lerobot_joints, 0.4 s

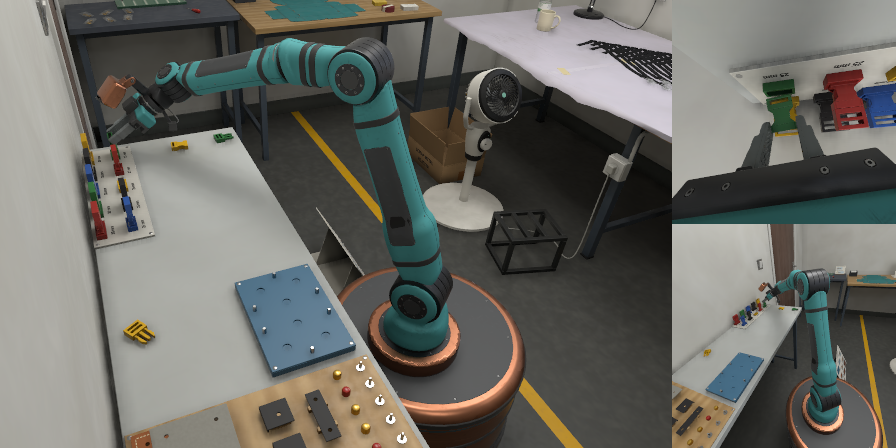R joints 75 17 93 59 44 -89, 413 -809 922, 72 -39 -58, 41 91 -10, 33. Base. Camera 1007 482 1632, -61 -51 -60, -66 75 4
{"j1.pos": 75.2, "j2.pos": 16.6, "j3.pos": 93.1, "j4.pos": 59.3, "j5.pos": 43.9, "j6.pos": -89.2, "grip.pos": 30, "forward.pos": 0.0, "left.pos": 0.0, "turn_left.pos": 0.0}

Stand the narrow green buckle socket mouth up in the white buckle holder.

{"j1.pos": 74.9, "j2.pos": 16.8, "j3.pos": 93.6, "j4.pos": 60.2, "j5.pos": 43.0, "j6.pos": -90.5, "grip.pos": 0, "forward.pos": 0.1, "left.pos": 0.0, "turn_left.pos": 0.0}
